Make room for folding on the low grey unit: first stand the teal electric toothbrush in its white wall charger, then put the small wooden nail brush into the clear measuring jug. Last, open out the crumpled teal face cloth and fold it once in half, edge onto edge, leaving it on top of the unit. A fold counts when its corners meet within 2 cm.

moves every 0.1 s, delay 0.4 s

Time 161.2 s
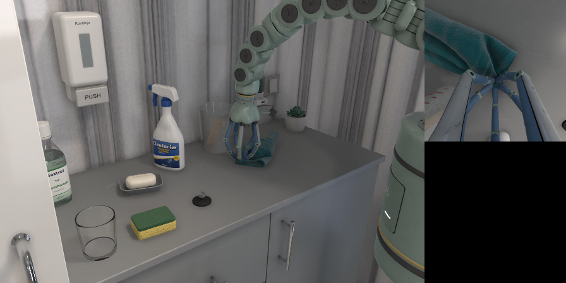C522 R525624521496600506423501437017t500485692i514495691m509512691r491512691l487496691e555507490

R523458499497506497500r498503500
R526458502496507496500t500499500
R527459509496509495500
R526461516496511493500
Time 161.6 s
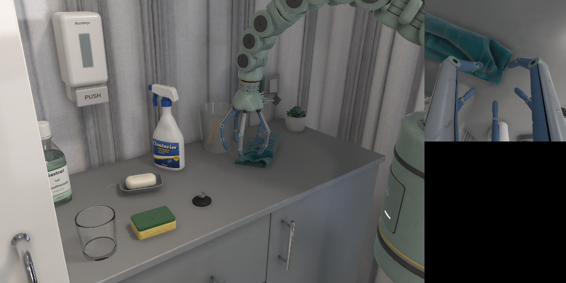C522 R529611519497600505421500439107t500440692i557482692m535548691r465548691l443481691e559495488

R524462524497512492500
R524464529498513491500
R523466530498513491500
R522468529498512491500
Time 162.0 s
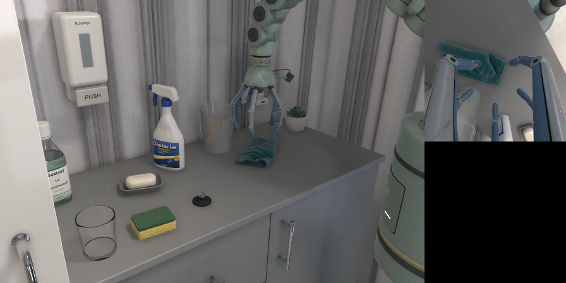C522 R540594521502600500414502448110t500439692i558481691m536550691r464550691l442481691e566483489

R519473525498510492500
R514479519499508494500
R509489511499505496500
hold
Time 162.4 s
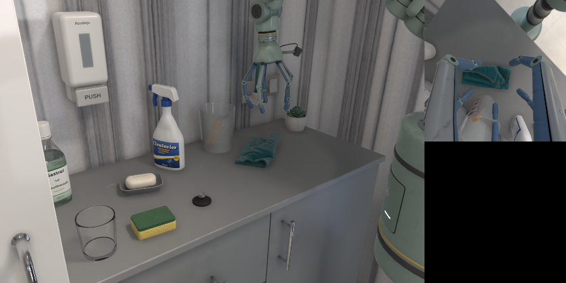C522 R551578531513599496407510464110t500439692i558481691m536550691r464550691l441481691e570483497

R501500502500501499500
hold
hold
R499509505501500501500t500503500i497501500m498497500r502497500l504501500
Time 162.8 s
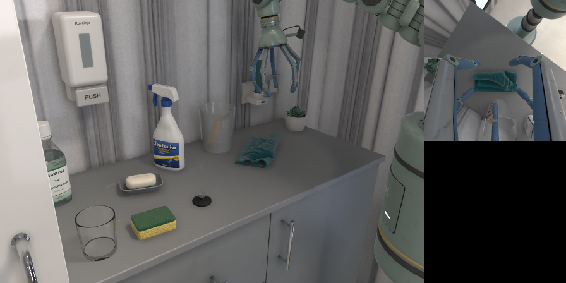C522 R556571538519598493405516473110t500439692i558481691m536550691r464550691l441481691e570487503

R498518511502500503500t500509500i491503500m495493500r505493500l509503500
R496528518502500505500t500512500i488504500m493490500r507490500l512504500
R494535523503500506500t500512500i489504500m493490500r507490500l512504500
R494540525504500507500t500512500i489504500m493490500r507490500l511504500
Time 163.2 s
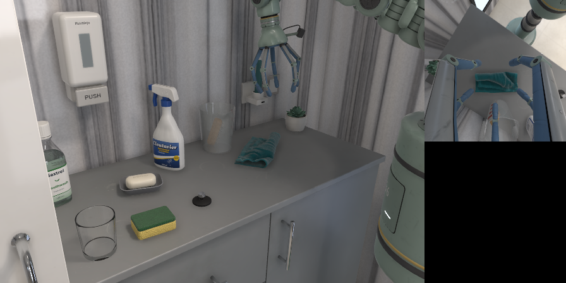C522 R556571538519598493405517473110t500439692i558481691m536550691r464550691l442481691e570488503

R494542526505501508500t500512500i489504500m493490500r507490500l511504500
R494541526505501508500t500511500i489504500m493490500r507490500l511504500
R493542527505500508500t500512500i489504500m493490500r507490500l511504500
R493543525505500507500t500513500i489504500m493490500r507490500l511504500
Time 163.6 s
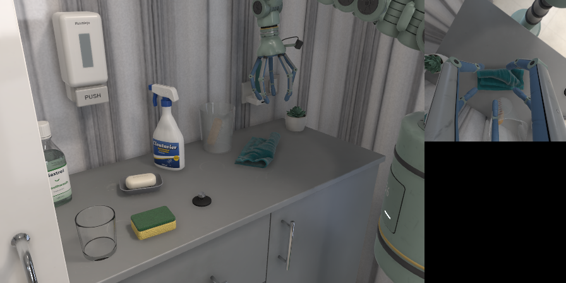C522 R554584546513599496404511474083t500453692i546485691m528539691r472539691l455485691e572497508

R494541523505500506500t500512500i489504500m493491500r507490500l511504500
R496538514503500504500t500506500i495502500m497496500r503496500l504501500
R498532507502500503500t500503500i495502500m497496500r503496500l504501500
R499526502t500503499i497501499m498497499r502497499l503501499
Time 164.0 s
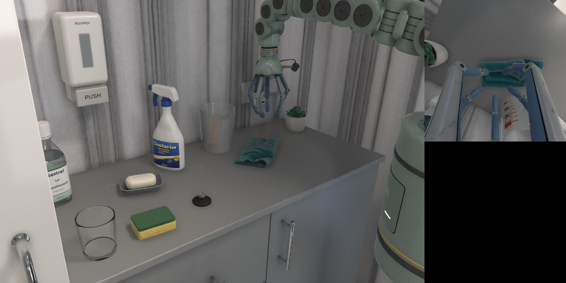C522 R551601557503600501403503475052t500468692i532490691m519527691r481527692l469490691e575512514

R499519501t500508497i490503497m494491497r507491497l510503497
R500512500t500500499i499500500m500500501r500499500l499500500
Rt500497501m501501501l499500501
Rl497499502
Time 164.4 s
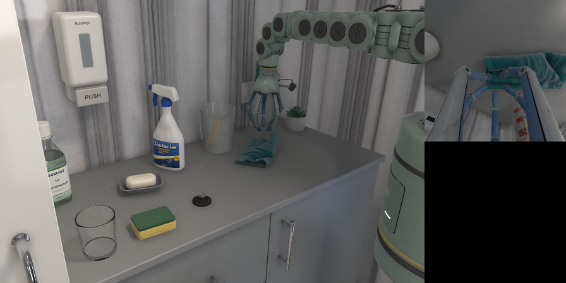C522 R549616563498600504403499475034t500478692i523493691m514519691r486519692l476492691e575524516

hold
hold
R499501500
R499503500
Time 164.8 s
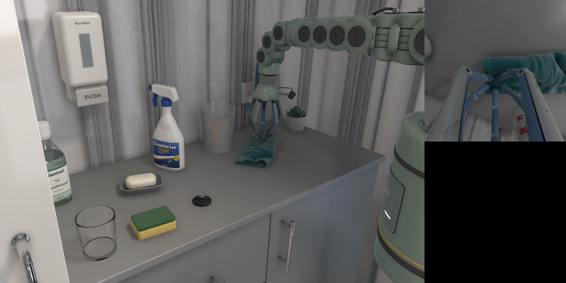C522 R549620563498600504403499475030t500479691i520493691m513517691r488517691l478493691e575525516

R500505500
R501506500
R500507500
R500507500
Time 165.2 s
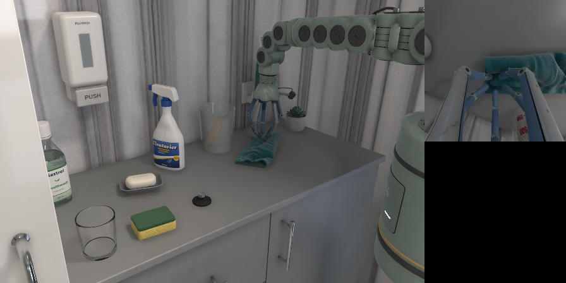C522 R549621563497600505403499475032t500478691i521493691m513518691r487518691l479493691e575526516

R500507500
R500506500
R500506500
R500505500
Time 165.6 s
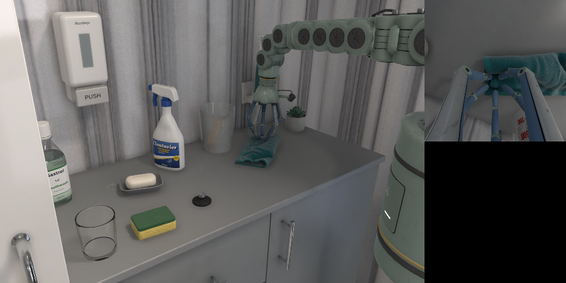C522 R549623563497600505403499475032t500478691i521493691m513518691r487518691l479493691e575528516

R500505500
R500506500
R500500500
Rm501501501
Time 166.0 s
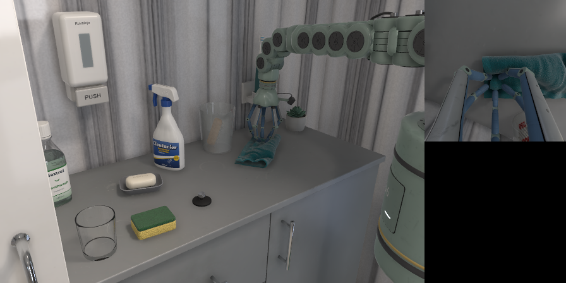C522 R549626563498600504403499475032t500478691i521493691m513518691r487518691l479493691e575530517

Ri501500501
Ri501500501
hold
hold
